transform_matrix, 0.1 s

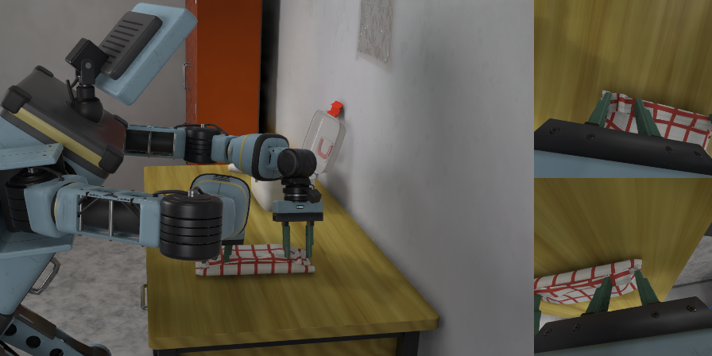R 424 -56 55, 0 53 -85, -100 -1 0, 40. L 619 -48 54, -1 -30 -95, -100 0 1, 40. Base. Camera 286 -1403 653, 18 94 -29, 98 -17 3
right matrix: 0.007 -1.000 0.001 0.424 -0.849 -0.006 0.529 -0.056 -0.529 -0.005 -0.849 0.055; gripper: 0.040
left matrix: 0.007 -1.000 -0.009 0.619 -0.953 -0.004 -0.302 -0.048 0.302 0.011 -0.953 0.054; gripper: 0.040
base: 0.000 0.000 0.000

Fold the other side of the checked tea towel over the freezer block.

right matrix: 0.007 -1.000 0.001 0.423 -0.849 -0.006 0.529 -0.058 -0.529 -0.005 -0.849 0.062
left matrix: 0.008 -1.000 -0.008 0.619 -0.953 -0.005 -0.303 -0.049 0.303 0.010 -0.953 0.060
